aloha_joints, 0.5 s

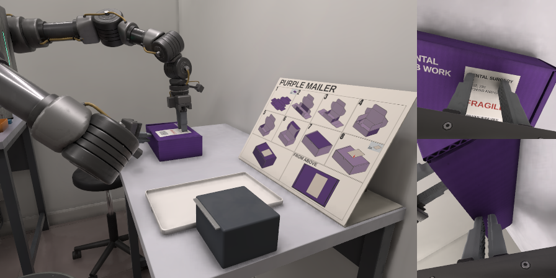R joints 54 27 -111 116 46 -43 -35, 503 11 60, 74 62 -26, -34 1 -94, 6. L joints 99 -11 -123 50 -65 26 -26, 633 8 85, 5 0 -100, -3 -100 0, 36. Torso joints 702. Base. Camera 339 -894 330, 39 87 -29, 92 -40 0
[1.724, -0.200, -2.155, 0.875, -1.141, 0.457, -0.454, 0.33, 0.945, 0.467, -1.942, 2.028, 0.809, -0.753, -0.617, 0.06, 0.702, 0.000, 0.000, 0.000]

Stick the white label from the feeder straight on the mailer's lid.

[1.738, -0.096, -2.029, 1.188, -1.180, 0.313, -0.292, 0.33, 0.948, 0.466, -1.941, 2.025, 0.805, -0.756, -0.611, 0.07, 0.702, 0.000, 0.000, 0.000]
